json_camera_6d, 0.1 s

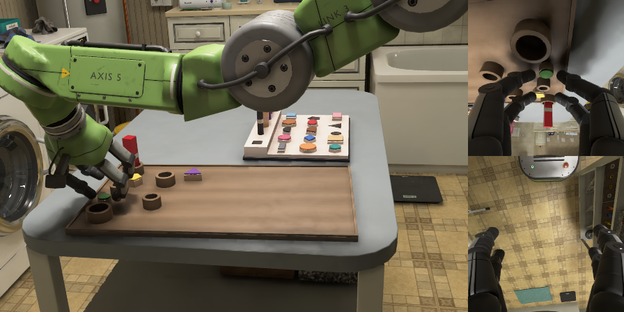R 568 -56 804, 6 93 36, -94 -8 33, 126, tips 18 -74 147, 18 74 147, -18 74 147, -18 -74 147. L -203 44 906, 19 59 78, -96 -5 27, 28, tips 19 22 146, 18 -22 146, -18 -22 146, -18 21 146. Base. Camera 401, -5 -93 -37
{"right": {"position": [0.568, -0.056, 0.804], "rotation": [-0.337, 0.361, -0.869, -0.940, -0.075, 0.333], "gripper": 0.126, "thumb": [0.018, -0.074, 0.147], "index": [0.018, 0.074, 0.147], "middle": [-0.018, 0.074, 0.147], "ring": [-0.018, -0.074, 0.147]}, "left": {"position": [-0.203, 0.044, 0.906], "rotation": [-0.201, 0.805, -0.558, -0.961, -0.051, 0.273], "gripper": 0.028, "thumb": [0.019, 0.022, 0.146], "index": [0.018, -0.022, 0.146], "middle": [-0.018, -0.022, 0.146], "ring": [-0.018, 0.021, 0.146]}, "base": [0.000, 0.000, 0.000]}

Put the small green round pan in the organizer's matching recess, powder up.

{"right": {"position": [0.568, -0.057, 0.804], "rotation": [-0.337, 0.362, -0.869, -0.940, -0.075, 0.333], "gripper": 0.126, "thumb": [0.018, -0.074, 0.147], "index": [0.018, 0.074, 0.147], "middle": [-0.018, 0.074, 0.147], "ring": [-0.018, -0.074, 0.147]}, "left": {"position": [-0.203, 0.047, 0.907], "rotation": [-0.201, 0.804, -0.559, -0.961, -0.052, 0.271], "gripper": 0.029, "thumb": [0.019, 0.023, 0.147], "index": [0.018, -0.023, 0.147], "middle": [-0.018, -0.023, 0.147], "ring": [-0.018, 0.022, 0.146]}, "base": [0.000, 0.000, 0.000]}
